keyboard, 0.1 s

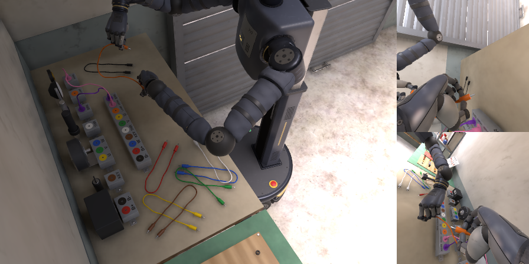R -299 947 1058, -10 96 -24, -5 -25 -97, 2, tips 17 34 106, 19 56 108, 7 46 62, -10 43 56, -22 42 51. L -230 1088 972, -60 77 20, -20 9 -97, 1, tips 18 -34 106, 20 -56 108, 6 -45 63, -10 -42 56, -22 -41 51. Base. Camera 1214, 0 82 57, 100 0 0

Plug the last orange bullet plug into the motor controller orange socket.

R> a11 f12 w11 i1 e1 j6 x2 index -1 1 1 L> a9 r19 s4 q4 j4 x1
